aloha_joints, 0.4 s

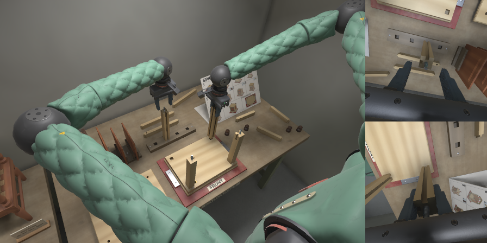R joints 110 42 -125 118 93 -64 161, 668 -169 260, 0 0 -100, 100 0 0, 30. L joints 95 28 -104 95 93 -78 67, 811 29 289, 0 0 -100, -1 100 0, 56. Torso joints 737. Base. Camera 128 357 998, 57 -36 -74, -53 -85 1
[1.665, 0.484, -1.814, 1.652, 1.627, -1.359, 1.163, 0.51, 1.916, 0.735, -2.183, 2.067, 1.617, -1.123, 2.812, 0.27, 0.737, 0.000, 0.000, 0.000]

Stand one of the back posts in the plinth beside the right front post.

[1.665, 0.484, -1.814, 1.652, 1.627, -1.359, 1.163, 0.51, 1.903, 0.733, -2.186, 2.066, 1.602, -1.116, 2.818, 0.00, 0.737, 0.000, 0.000, 0.000]
